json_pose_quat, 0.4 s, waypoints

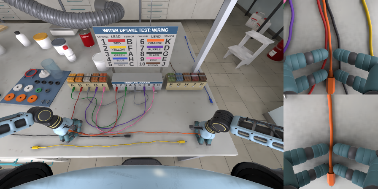R 285 -321 -9, 0 0 -100, 100 -7 0, 5, tips 19 -10 108, 19 11 108, -19 11 108, -19 -11 108. L 293 362 -1, -8 -28 -96, -96 29 -1, 6, tips 19 11 109, 19 -11 109, -19 -13 108, -19 13 108. Base. Head 0 56. Camera 120 0 644, 56 0 -83, 0 -100 0
{"right": {"position": [0.285, -0.321, -0.009], "rotation": [0.003, 0.732, 0.681, 0.001], "gripper": 0.005, "thumb": [0.019, -0.010, 0.108], "index": [0.019, 0.011, 0.108], "middle": [-0.019, 0.011, 0.108], "ring": [-0.019, -0.011, 0.108]}, "left": {"position": [0.293, 0.362, -0.001], "rotation": [0.116, 0.588, -0.795, 0.090], "gripper": 0.006, "thumb": [0.019, 0.011, 0.109], "index": [0.019, -0.011, 0.109], "middle": [-0.019, -0.013, 0.108], "ring": [-0.019, 0.013, 0.108]}, "base": [0.000, 0.000, 0.000], "head": [0.001, 0.981]}

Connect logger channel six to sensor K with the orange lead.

{"right": {"position": [0.285, -0.321, -0.012], "rotation": [0.002, 0.731, 0.683, -0.002], "gripper": 0.000, "thumb": [0.019, -0.004, 0.109], "index": [0.019, 0.005, 0.109], "middle": [-0.019, 0.011, 0.109], "ring": [-0.019, -0.011, 0.109]}, "left": {"position": [0.292, 0.361, -0.005], "rotation": [0.120, 0.588, -0.795, 0.091], "gripper": 0.000, "thumb": [0.019, 0.002, 0.109], "index": [0.019, -0.003, 0.109], "middle": [-0.019, -0.015, 0.109], "ring": [-0.019, 0.016, 0.109]}, "head": [0.003, 0.979]}
